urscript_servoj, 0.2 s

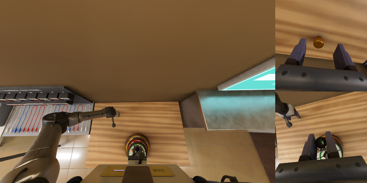R joints -22 15 -85 132 -67 -98 -116, 92 1 1253, 71 -1 -71, -2 -100 0, 23. L joints 39 37 -102 85 42 -50 73, 325 220 960, 0 0 -100, -2 100 0, 64. Torso joints 754. Base. Head 0 69. Camera 216 0 1877, 36 0 -93, 0 -100 0
servoj([-0.3911, 0.2534, -1.4818, 2.3101, -1.1669, -1.7030, -2.0317]) # right
rq_move(193) # right
servoj([0.6730, 0.6477, -1.7850, 1.4890, 0.7274, -0.8738, 1.2702]) # left
rq_move(83) # left
set_torso([0.754])
set_base([0.000, 0.000, 0.0000])
set_head([-0.0012, 1.2000])

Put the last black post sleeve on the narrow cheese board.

servoj([-0.4472, 0.2730, -1.5419, 2.2931, -1.2450, -1.6991, -1.9981]) # right
rq_move(255) # right
servoj([0.6727, 0.6480, -1.7850, 1.4897, 0.7262, -0.8741, 1.2714]) # left
set_base([0.000, 0.000, 0.0002])
set_head([-0.0034, 1.2002])
